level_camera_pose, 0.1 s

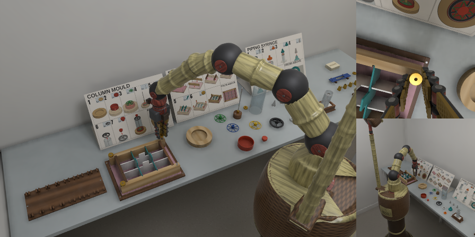R -79 1201 1139, 1 100 1, 72 -1 69, 23. Base. Camera 1317, 0 69 72, 100 0 0
R480800535501600501572499569023 B500500500

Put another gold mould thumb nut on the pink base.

R480801535501600501573499569000
